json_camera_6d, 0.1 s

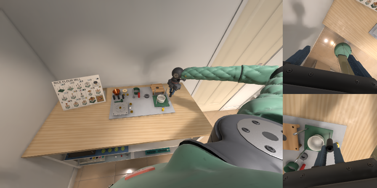R 280 -14 874, 0 71 71, 49 62 -62, 20. L -732 20 230, 0 71 71, 90 -31 31, 110. Base. Head -26 45. Camera 812, 0 -71 -71
{"right": {"position": [0.280, -0.014, 0.874], "rotation": [0.872, -0.344, 0.348, 0.489, 0.616, -0.618], "gripper": 0.020}, "left": {"position": [-0.732, 0.020, 0.230], "rotation": [-0.441, -0.633, 0.636, 0.898, -0.310, 0.314], "gripper": 0.110}, "base": [0.000, 0.000, 0.000], "head": [-0.457, 0.779]}

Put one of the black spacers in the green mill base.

{"right": {"position": [0.279, 0.005, 0.892], "rotation": [0.872, -0.344, 0.347, 0.489, 0.617, -0.617], "gripper": 0.000}, "left": {"position": [-0.732, 0.021, 0.230], "rotation": [-0.441, -0.634, 0.635, 0.897, -0.310, 0.314], "gripper": 0.110}, "base": [0.000, 0.000, 0.000], "head": [-0.456, 0.779]}
